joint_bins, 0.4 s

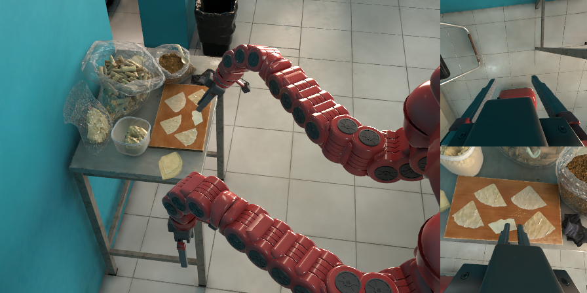R joints 4 32 23 -1 21 -24 -56, 720 -524 752, 51 0 -86, 1 -100 0, 16. L joints 17 31 -23 1 3 -32 30, 669 -12 722, 0 0 -100, 0 -100 0, 80. Torso joints 471. Camera 464 695 1989, 10 -64 -76, -99 -15 -1

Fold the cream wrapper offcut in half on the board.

130 125 126 129 133 128 129 51 127 128 128 128 127 128 128 255 128
